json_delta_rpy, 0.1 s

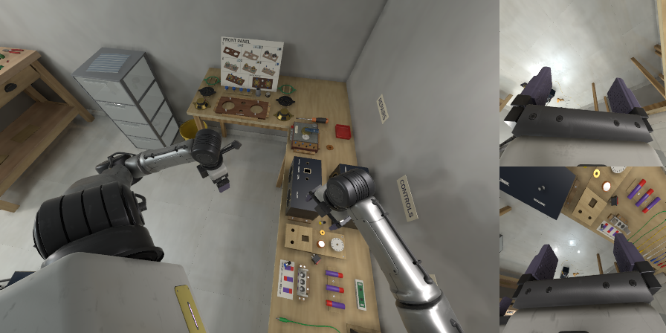R 479 76 310, 0 0 -100, 0 -100 0, 94. L 258 367 296, 0 0 -100, 0 -100 0, 94. Base. Camera 196 57 862, 27 43 -86, 84 -54 0

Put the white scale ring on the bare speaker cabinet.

{"left": {"position": {"x": 0.0, "y": 0.0, "z": -6.2}}}
